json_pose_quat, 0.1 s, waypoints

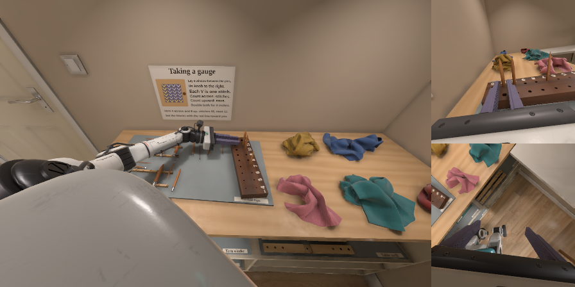R 274 -280 331, 15 3 -99, -29 -95 -8, 128. L 613 354 77, 71 -68 -19, -69 -72 0, 22. Base. Head 42 41. Camera 132 57 545, 56 51 -66, 67 -74 0
{"right": {"position": [0.274, -0.280, 0.331], "rotation": [0.028, -0.986, 0.151, -0.070], "gripper": 0.128}, "left": {"position": [0.613, 0.354, 0.077], "rotation": [0.237, 0.717, -0.287, 0.589], "gripper": 0.022}, "base": [0.000, 0.000, 0.000], "head": [0.740, 0.719]}

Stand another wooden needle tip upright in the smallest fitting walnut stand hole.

{"right": {"position": [0.273, -0.281, 0.331], "rotation": [0.025, -0.986, 0.147, -0.068]}, "left": {"position": [0.606, 0.361, 0.082], "rotation": [0.214, 0.743, -0.295, 0.562]}, "head": [0.738, 0.720]}
